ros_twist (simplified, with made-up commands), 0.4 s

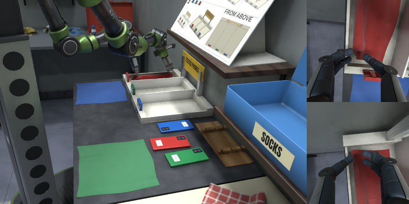R 725 58 70, 38 -17 -91, -41 -91 0, 22, tips 0 -20 146, 12 19 147, -12 19 147. L 546 139 70, 19 -9 -98, -41 -91 0, 24, tips 0 21 145, 12 -19 147, -12 -22 147. Base. Camera -283 -1023 625, 56 68 -47, 78 -63 3

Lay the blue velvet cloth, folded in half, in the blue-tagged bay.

right_twist: {linear: {x: -0.002, y: 0.000, z: 0.067}, angular: {x: 0.00, y: 0.00, z: 0.00}}
right_gripper: {position: 0.022}
right_thumb: {thumb_x: 0.000, thumb_y: 0.000, thumb_z: 0.000}
right_index: {index_x: 0.000, index_y: 0.000, index_z: 0.000}
right_middle: {middle_x: 0.000, middle_y: 0.000, middle_z: 0.000}
left_twist: {linear: {x: 0.001, y: 0.000, z: 0.066}, angular: {x: 0.00, y: 0.00, z: 0.00}}
left_gripper: {position: 0.023}
left_thumb: {thumb_x: 0.000, thumb_y: 0.000, thumb_z: 0.000}
left_index: {index_x: 0.000, index_y: 0.000, index_z: 0.000}
left_middle: {middle_x: 0.000, middle_y: 0.000, middle_z: 0.000}
cmd_vel: {linear: {x: 0.000, y: 0.000}, angular: {z: 0.000}}
